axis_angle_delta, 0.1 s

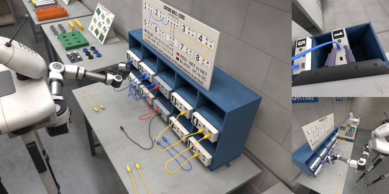R 820 397 273, 70 71 0, 0 0 100, 28. Base. Camera 176 -976 1173, 39 68 -62, 87 -50 0

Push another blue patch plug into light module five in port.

position: -4.8 -1.9 2.2; rotation: -0.70 0.25 0.67 7.5; gripper: 3.2
base: 0.0 0.0 0.0
